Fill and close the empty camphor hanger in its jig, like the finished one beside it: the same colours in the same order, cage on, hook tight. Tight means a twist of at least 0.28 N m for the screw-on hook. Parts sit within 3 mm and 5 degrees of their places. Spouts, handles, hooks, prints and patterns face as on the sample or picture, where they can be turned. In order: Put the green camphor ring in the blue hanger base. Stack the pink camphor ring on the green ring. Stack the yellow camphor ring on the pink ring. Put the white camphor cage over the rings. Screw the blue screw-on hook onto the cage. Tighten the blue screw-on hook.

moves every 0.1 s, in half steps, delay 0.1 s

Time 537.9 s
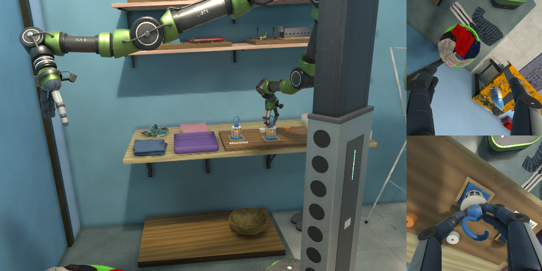C518 R595641723499600498438498421030t500476646i512523647m488523646e617565634 L384565500500600500566500425126t500575645i512426647m488426647e457506524

R498500501504366500500t500506500i500494500m500495500
R499500503504392500500t500506500i500494500
R497500503504452500500t500501499i500494499m500495500
R497502503502516499500i500494500m500499500
R496502502500578500500i500494500m500500499
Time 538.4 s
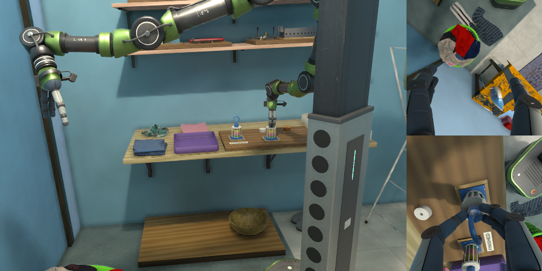C518 R595641724500600499493499400021t500479646i512515647m488519647e621567627 L384565500500600500566500425126t500575645i512426647m488426647e457506524

R496502502500618500500t500504499i500499499m500498499
R497502503502640499500t500509497i500498498m500494498
R500502504501650497500t500512496i500495497m500492498
R502502504501654497500t500512496i500493497m500491497
R501502502500656496500t500510497
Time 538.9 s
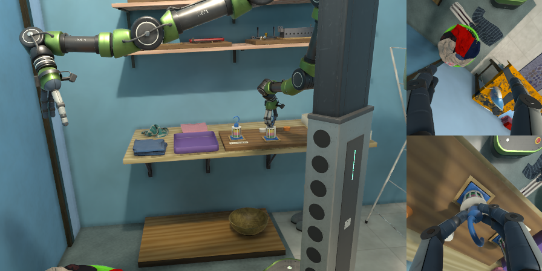C518 R595641724498600499419498441017t500482645i512514646m488518646e615563637 L384565500500600500566500425126t500575645i512426647m488426647e457506524

R501502502498656496500
R502500499498654496500
R502500499497654497500
R501502497497654497500
R501502497497654499500
